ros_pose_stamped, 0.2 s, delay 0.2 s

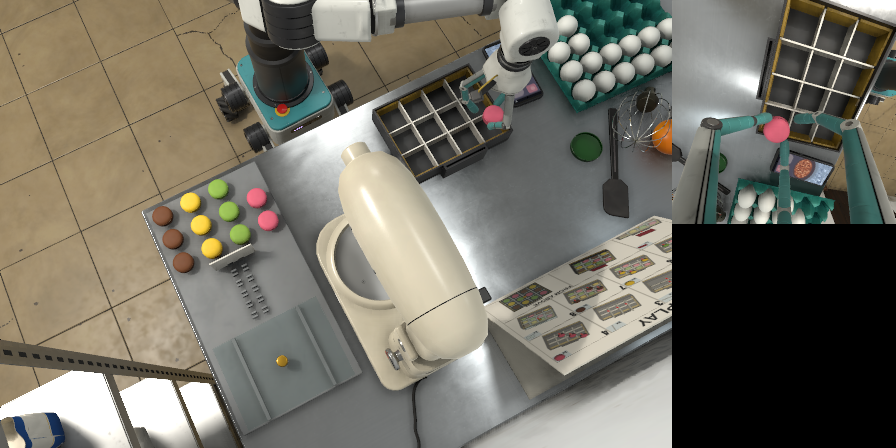R 611 230 93, -1 -1 -100, -96 29 1, 41, tips 0 -28 199, 20 12 198, -25 16 199. Base. Camera 966 -275 1189, -26 11 -96, 48 87 -3
pose: {position: {x: 0.6115, y: 0.2298, z: 0.0935}, orientation: {x: 0.597, y: -0.802, z: -0.001, w: 0.006}}
gripper: {position: 0.0413}
thumb: {thumb_x: 0.0000, thumb_y: -0.0276, thumb_z: 0.1992}
index: {index_x: 0.0204, index_y: 0.0121, index_z: 0.1981}
middle: {middle_x: -0.0253, middle_y: 0.0158, middle_z: 0.1991}
base: {forward: 0.0000, left: 0.0000, turn_left: 0.000}

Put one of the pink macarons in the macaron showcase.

pose: {position: {x: 0.6125, y: 0.2324, z: 0.0782}, orientation: {x: 0.598, y: -0.802, z: 0.001, w: 0.002}}
gripper: {position: 0.0265}
thumb: {thumb_x: 0.0000, thumb_y: -0.0235, thumb_z: 0.1984}
index: {index_x: 0.0201, index_y: 0.0120, index_z: 0.1980}
middle: {middle_x: -0.0208, middle_y: 0.0105, middle_z: 0.1980}
base: {forward: 0.0001, left: 0.0000, turn_left: 0.000}
